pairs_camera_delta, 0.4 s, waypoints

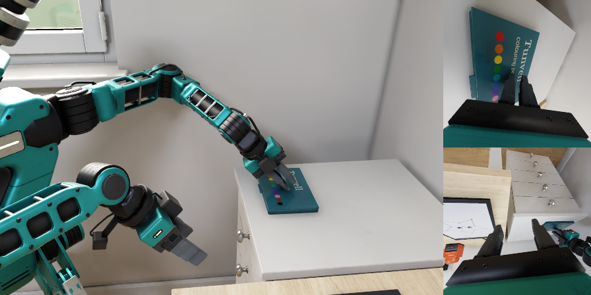R -56 172 712, 57 57 60, -41 -43 80, 60. L 171 87 1036, 67 63 39, 74 -62 -26, 14. Camera 598, 0 -88 -47

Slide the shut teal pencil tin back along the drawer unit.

R: position x=+0 y=+0 z=+0 | L: position x=+11 y=-25 z=+54 rotation rx=+0.4 ry=-1.7 rz=-0.8 grip=+1
